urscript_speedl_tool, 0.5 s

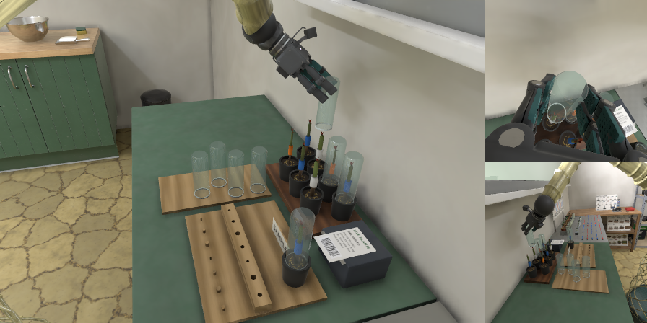R 219 323 840, 76 62 -18, -23 0 -97, 45. Base. Camera 644, 1 55 83, 100 -1 0

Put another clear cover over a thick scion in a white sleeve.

speedl(in_tool([-0.087, -0.005, 0.072, 0.00, 0.00, 0.00]), a=5)
rq_move(156)
set_base([0.000, 0.000, 0.000])
